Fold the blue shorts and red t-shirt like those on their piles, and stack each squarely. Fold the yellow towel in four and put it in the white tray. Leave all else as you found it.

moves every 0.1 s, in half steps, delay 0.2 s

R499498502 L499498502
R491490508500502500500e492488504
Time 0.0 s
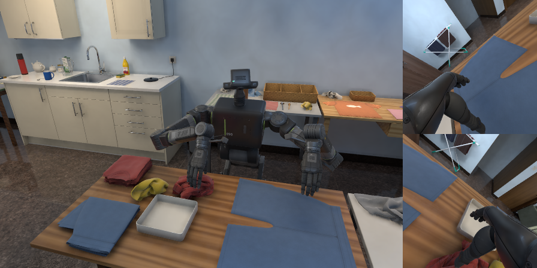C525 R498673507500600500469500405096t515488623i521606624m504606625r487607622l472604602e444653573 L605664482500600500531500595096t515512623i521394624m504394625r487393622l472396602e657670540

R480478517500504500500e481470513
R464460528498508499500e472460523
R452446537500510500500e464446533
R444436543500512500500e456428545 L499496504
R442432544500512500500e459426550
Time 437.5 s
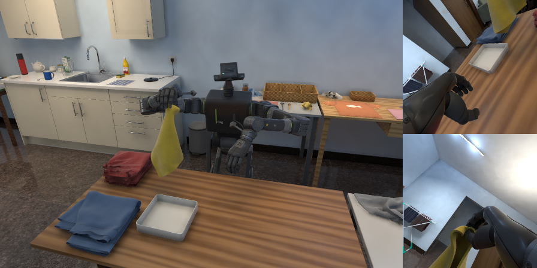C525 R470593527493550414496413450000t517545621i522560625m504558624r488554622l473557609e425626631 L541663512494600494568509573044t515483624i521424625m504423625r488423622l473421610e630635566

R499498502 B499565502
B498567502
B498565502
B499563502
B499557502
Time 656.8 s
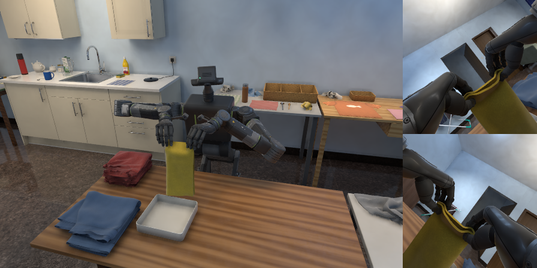C525 R462632517508570429507429430000t518538624i523554626m504551624r488547622l473549610e388620609 L486632510456570444543571555000t516459623i521443625m504444625r488449622l472447609e586657542

hold
Lt502478490
hold
hold
hold
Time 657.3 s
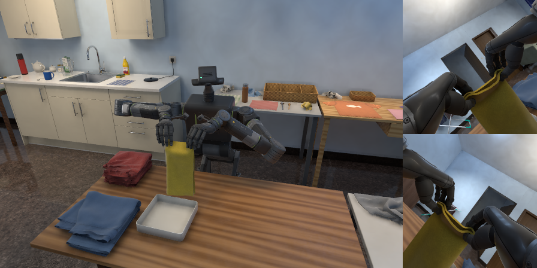C525 R462632517508570429507429430000t518538624i523554626m504551624r488547622l473549610e388620609 L486632510456570444543571555000t516459623i521443625m504444625r488449622l472447609e586657542

hold
L501498503
hold
hold
hold
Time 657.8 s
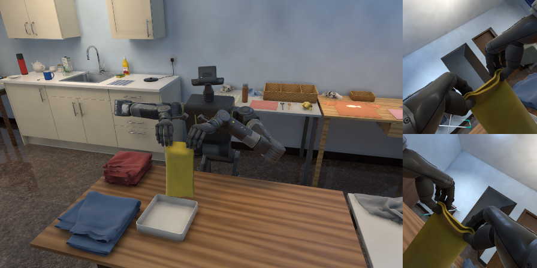C525 R462632517508570429507429430000t518538624i523554626m504551624r488547622l473549610e388620609 L486632510456570444543571555000t516459623i521443625m504444625r488449622l472447609e586657542

hold
hold
hold
hold
hold
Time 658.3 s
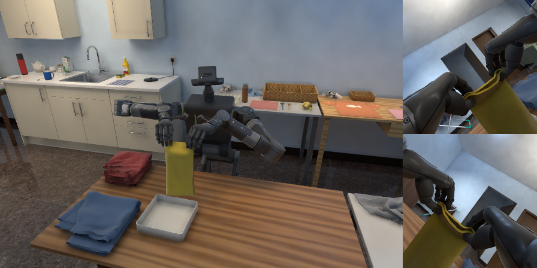C525 R462632517508570429507429430000t518538624i523554626m504551624r488547622l473549610e388620609 L486633510456570444543571555000t516459623i521443625m504444625r488449622l472447609e586657542

hold
hold
hold
hold
hold
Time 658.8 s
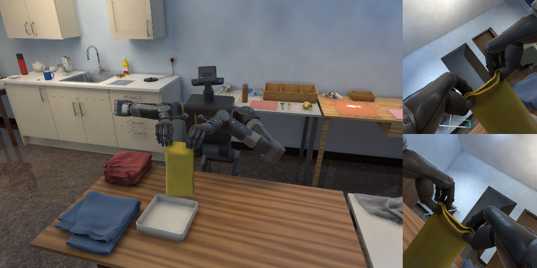C525 R462632517508570429507429430000t518538624i523554626m504551624r488547622l473549610e388620609 L486633510456570444543571555000t516459623i521443625m504444625r488449622l472447609e586657542

hold
hold
hold
hold
hold
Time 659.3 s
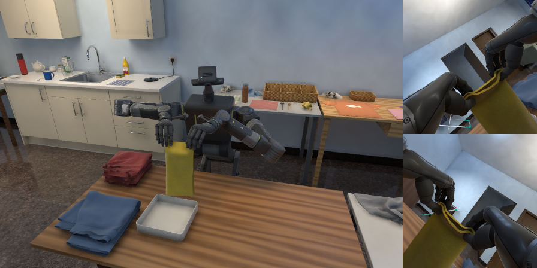C525 R462632517508570429507429430000t518538624i523554626m504551624r488547622l473549610e388620609 L486633510456570444543571555000t516459623i521443625m504444625r488449622l472447609e586657542

hold
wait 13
R500500506 L503498505
R501500511 L503500509
R503502518500502500500 L503502516500502500500
R502502520 L503504518
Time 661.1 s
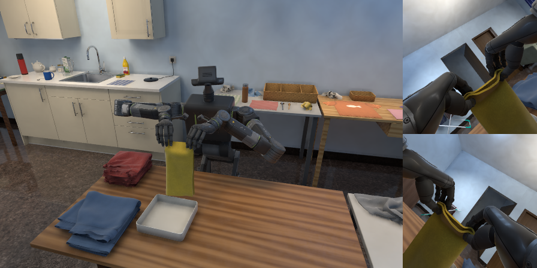C525 R462633518508570429507429430000t518538624i523554626m504551624r488547622l473549610e388620609 L486633511456570444543571555000t516459623i521443625m504444625r488449622l472447609e586657542

R503506522500502500500 L504504520
R502506521500504500500 L504504520501502498500
R502508520 L503508516
R501510515 L502510513
R501516511501500503500 L501516509
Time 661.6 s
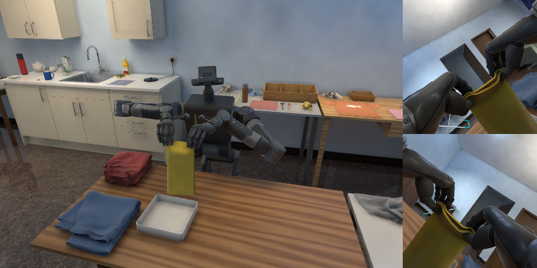C525 R463634522506570429505429430000t517538624i523554626m504551624r488547622l473549610e387621610 L487634515455571445545571555000t516459623i521443625m504444625r488449622l472447609e587658542

R498520506 L499520504
R497522501 L497522501
R497520497 L499518497
R495516490e498506499 L497516491
R491512481 L494512479
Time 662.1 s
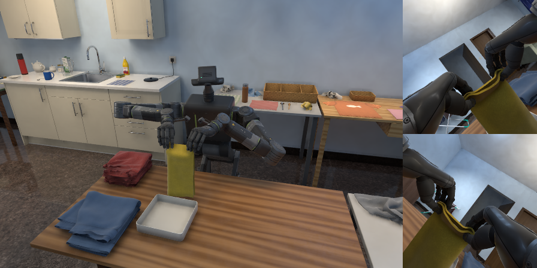C525 R462640523506571430506429429000t517538624i523554626m504551624r488547622l473549610e387624610 L486640515455571445545571555000t516459623i521443625m504444625r488449622l472447609e587662543

R490506472 L492506472
R489506467502500501500 L491506468501500498500
R488504465 L490504465
R488504465502500501500 L489504463503500499500
R488504465 L489504463e493496496
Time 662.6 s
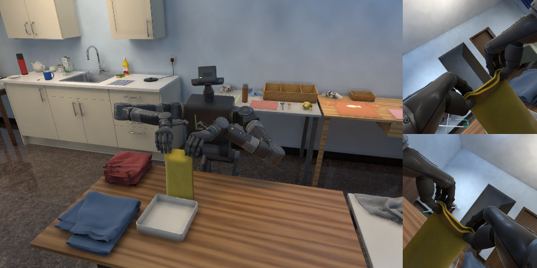C525 R460642516506571430506430429000t517538624i523554626m504551624r488547622l473549610e387626608 L484642508456571446545570555000t516459623i521443625m504444625r488449622l472447609e586663543

R489506463502500501500 L489506463e495496496
R489508463 L491508463500500500500
R489510463e511502485 L491510462
R489512463 L489510461501500498500
R487510460502500501500 L489510461
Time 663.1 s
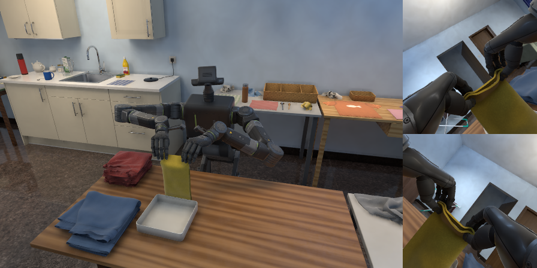C525 R457645506506572431506431428000t517538624i523554626m504551624r488547622l473549610e389627605 L481645499456572447546569556000t516459623i521443625m504444625r488449622l472447609e584663543

R487512462 L489510461
R487512462 L489514461500500500500
R489514463 L491514463502500501500
R489516463502500501500 L491514463503500499500
R488518465e514502481 L491516463
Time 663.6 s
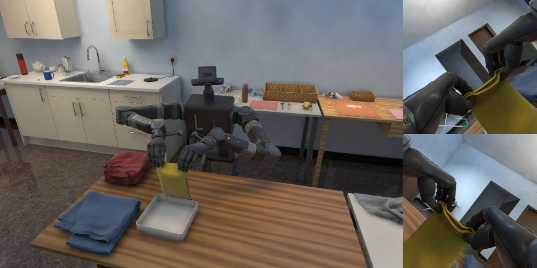C525 R454649496506573432506432427000t517538624i523554626m504551624r488547622l473549610e391629601 L478649489457573448547568556000t516459623i521443625m504444625r488449622l472447609e581663542

R488516465502500501500 L489516463501500498500
R488514465502500501500 L490518465
R488516465 L490516465503500499500
R488518465502502501500 L490518465
R489518467502502501500 L490516465503498499500
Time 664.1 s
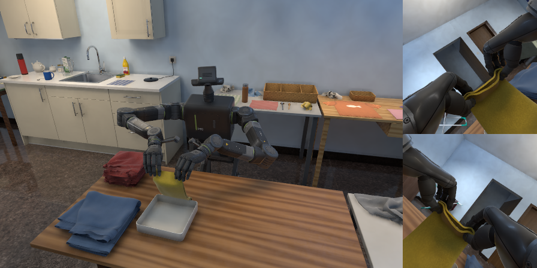C525 R451654487506575434506434425000t517538624i523554626m504551624r488547622l473549610e394630597 L475654480458575449548566558000t516459623i521443625m504444625r488449622l472447609e577664541

R491520468504500501500 L491518468e482492496
R491520470 L493518470501500498500e484492497
R491518470502500501500 L493520470501500498500e484494497
R490520472502500501500 L493522470503500499500e480498496
R490520472502500501500 L493520470503500499500e478498495
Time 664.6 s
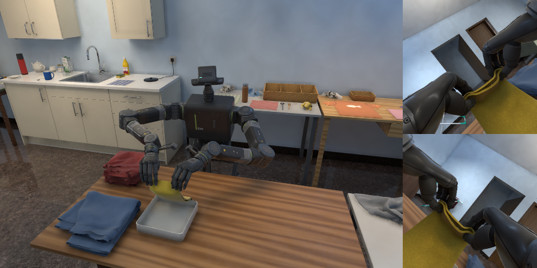C525 R448659479505576436506435424000t517538624i523554626m504551624r488547622l473549610e398633593 L472660471459576450548565559000t516459623i521443625m504444625r488449622l472447609e573663541

R492520472502500501500 L492518472
R491520474504500501500 L494518473501500498500
R491520476 L493518475501500498500
R493520477502500501500 L493520477503500497500
R492520479502502501500 L495520477
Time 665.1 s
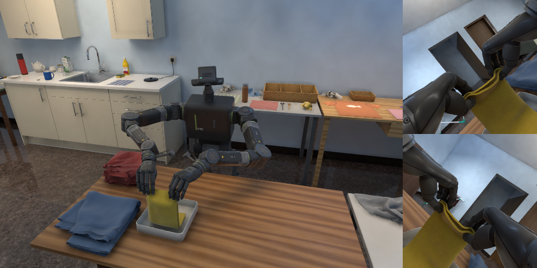C525 R446665471505578438507438422000t517538624i523554626m504551624r488547622l473549610e402635589 L470665464460578452550563560000t516459623i521443625m504444625r488449622l472447609e568663540

R492520479502502501500 L495520477503500499500
R494518479502500501500 L496520480503498499500
R493516483502500501500 L497516482
R495510488502500501500 L497510489501500498500
R497506495 L500504494
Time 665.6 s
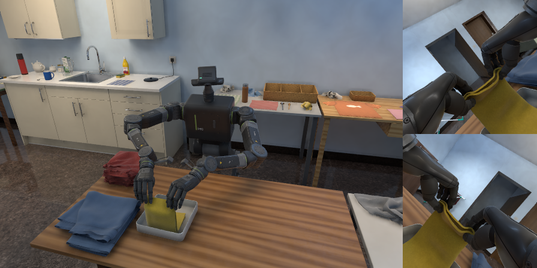C525 R444671466505579439506439421000t517538624i523553626m504551624r488547622l473549610e406637585 L468671458461580453550561562000t516459623i521443625m504444625r488449622l472447609e563662540

hold
hold
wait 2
R499500502 L501500503
R499504504502500501500 L501506503
R501512504 L503512505503500499500
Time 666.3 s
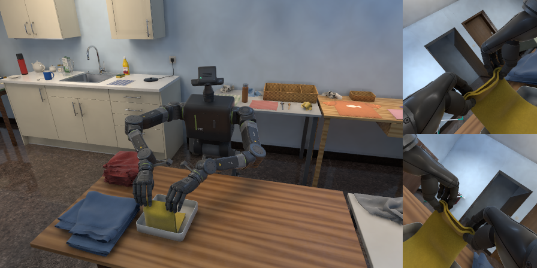C525 R444672465505580440507440421000t517538624i523553626m504551624r488547622l473549610e407638584 L468672457462580453551560561000t516459623i521443625m504444625r488449622l472447609e562662540

R501514504504500501500e505500497 L503516505
R501518504e508498496 L503518505503500497500
R501516504504502501500e508498496 L503518505503500497500
R500518506 L503518505
R500520506504500499500 L503520505503498497500
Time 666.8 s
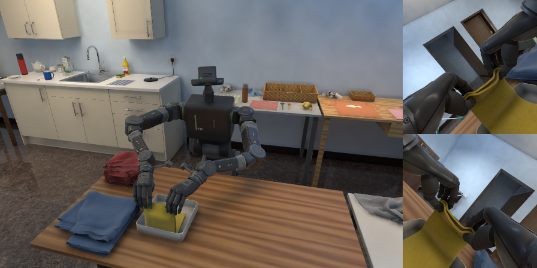C525 R444676465505581442507441419000t517538624i523553626m504551624r488547622l473549610e408638584 L468676458463581455552559562000t516459623i521443625m504444625r488449622l472447609e562663540

R500518506 L503518505
R502516507504500501500 L504514508503500497500
R505514512504500501500 L507514511
R505510516504500501500 L508510515503500499500
R503508516 L506508514503500499500
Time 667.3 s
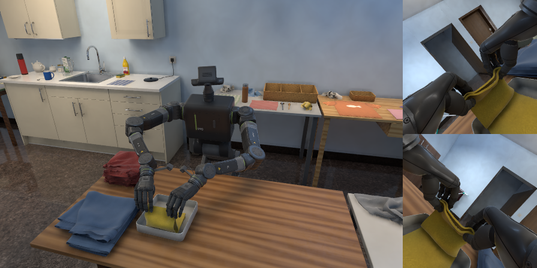C525 R444681466505583444506444417000t517538624i523553626m504551624r488547622l473549610e408640584 L468681459464583457553556564000t516459623i521443625m504444625r488449622l472447609e563665541

R502504513502500501500 L505504512
hold
hold
hold
hold
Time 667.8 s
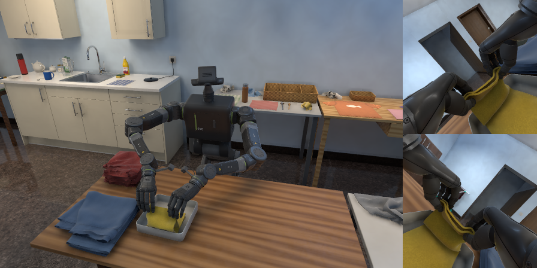C525 R445683469505584446507445416000t517538624i523553626m504551624r488547622l473549610e407640585 L469683461465584458553555565000t516459623i521443625m504444625r488449622l472447609e564666541

R500498506 L504498508500498500500
R501500511500498500500 L505500512
R501502515 L507502517500496500500
R504502520500496500500 L508502521
R503504522499496502500 L507504523501496498500
R503504522499496502500 L507504525500496500500
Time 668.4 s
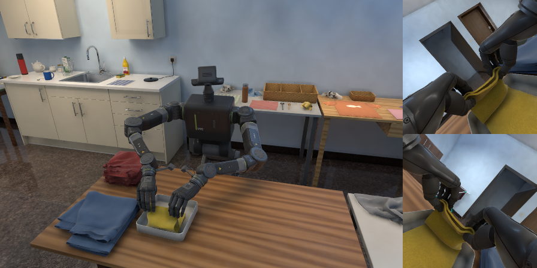C525 R446684471506584446508445417000t517538624i523553626m504551624r488547622l473549610e405641586 L470684464466584457552555566000t516459623i521443625m504444625r488449622l472447609e566669542

R504508520500496500500 L507508525500496500500
R504510520500496500500 L508510521500496500500e511512504
R504512520500496500500 L507510519500496500500
R503512518 L507512519
R503512518500498500500 L506512521500498500500
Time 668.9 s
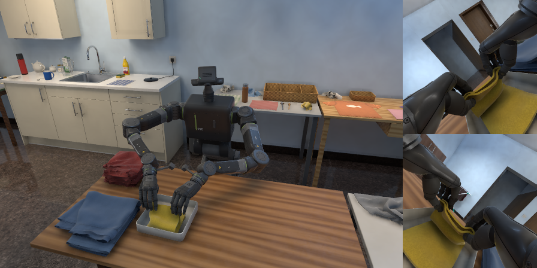C525 R447687476507584446511445417000t518538624i523554626m504551624r488547622l473549610e401644589 L471687469467584456550555567000t516459623i521443625m504444625r488449622l472447609e569673543

R503514518 L506514521500498500500
R502516520500496500500 L504514520501496498500
R501514517 L505512518
R501512515 L503510516500498500500
R503508511e499498502 L505508512
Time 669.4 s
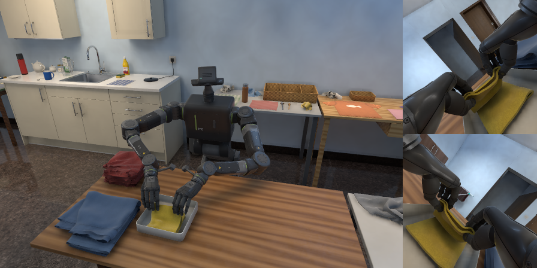C525 R448691480509584446512445417000t518538624i523553626m504551624r488547622l473549610e399647591 L472691474469584456548554569000t516459623i521443625m504444625r488449622l472447609e570677545

Re500494500
L503500503
hold
hold
hold
